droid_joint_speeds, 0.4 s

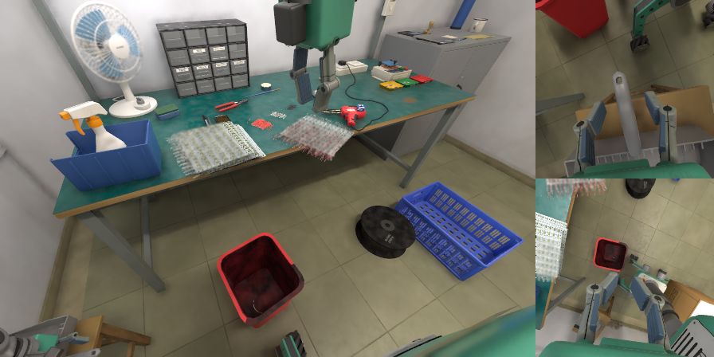R joints 167 12 32 111 -29 -69 -63, 399 -196 1085, 5 -17 -98, -97 -26 0, 22. L joints 83 47 22 85 -17 -17 54, 357 431 480, -4 -34 -94, -99 10 0, 60. Torso joints 218. Base. Camera 120 -24 1225, 68 -24 -70, -33 -94 0

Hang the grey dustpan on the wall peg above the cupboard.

[0.00, 0.00, 0.00, 0.00, 0.00, 0.00, 0.00, 0.81, -0.04, -0.01, 0.03, -0.04, 0.01, -0.02, -0.02, 0.83, 0.000, 0.000, 0.000, 0.000]
